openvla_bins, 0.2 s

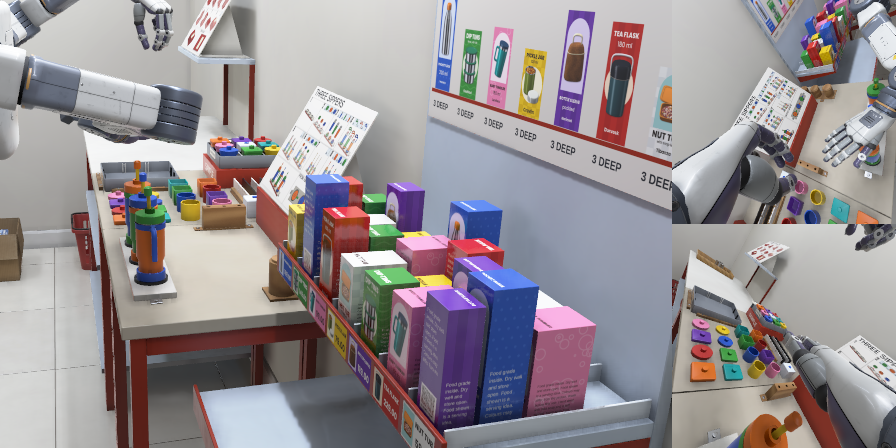R -455 -142 1816, 7 76 64, 34 -62 70, 30, tips 55 104 74, 26 143 97, 4 154 101, -18 144 98, -40 123 85. L -440 -430 1863, -5 96 29, -93 -16 34, 15, tips 15 -32 124, 24 -62 125, 6 -62 125, -10 -40 66, -22 -39 60. Base. Camera 1471, 5 -95 -29

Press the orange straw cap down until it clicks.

126 146 137 137 133 127 79 128 128 128 128 128 128 128 128 128 128 128 128 128 128 128 128 128 128 128 128 128 41 128 128 128 128 128 128 128 128 128 128 128 128 128 128 128 128 128 128
